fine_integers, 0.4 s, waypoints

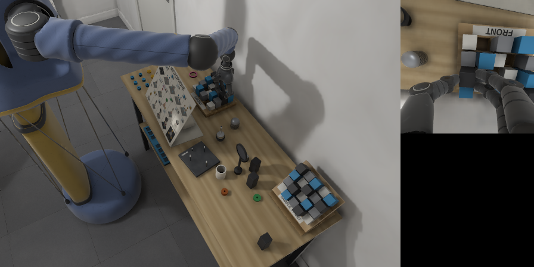R 841 -212 107, 0 0 -100, -11 99 0, 30, tips 0 -27 176, 15 26 178, -15 25 178. Base. Camera 246 -1257 1296, 24 56 -79, 92 -40 0
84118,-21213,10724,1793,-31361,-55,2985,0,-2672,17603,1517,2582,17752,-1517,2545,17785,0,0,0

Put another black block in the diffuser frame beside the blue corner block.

84238,-21188,10658,1787,-31380,-61,3083,0,-2845,17609,1517,2746,17760,-1517,2713,17796,0,-7,-8
